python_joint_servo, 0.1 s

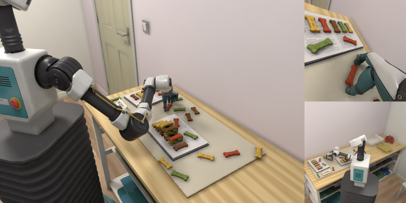R joints 10 42 100 35 -68 12, 494 -446 29, 0 0 -100, 100 -8 0, 79, tips 15 0 124, 24 94 125, 7 94 125, -10 40 66, -22 39 59. Torso joints 320. Base. Camera -619 -729 734, 82 28 -51, 29 -95 -5
arm.servo_j([0.171, 0.729, 1.741, 0.617, -1.180, 0.204])
arm.gripper.move(0.079)
arm.move_thumb(0.015, 0.000, 0.124)
arm.move_index(0.024, 0.094, 0.125)
arm.move_middle(0.007, 0.094, 0.125)
arm.move_ring(-0.010, 0.040, 0.066)
arm.move_little(-0.022, 0.039, 0.059)
torso.move(0.320)
base.move(0.000, 0.000, 0.000)

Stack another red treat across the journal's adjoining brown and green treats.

arm.servo_j([0.167, 0.711, 1.720, 0.604, -1.161, 0.189])
arm.gripper.move(0.078)
arm.move_index(0.024, 0.093, 0.125)
arm.move_middle(0.007, 0.093, 0.125)
arm.move_little(-0.021, 0.039, 0.059)
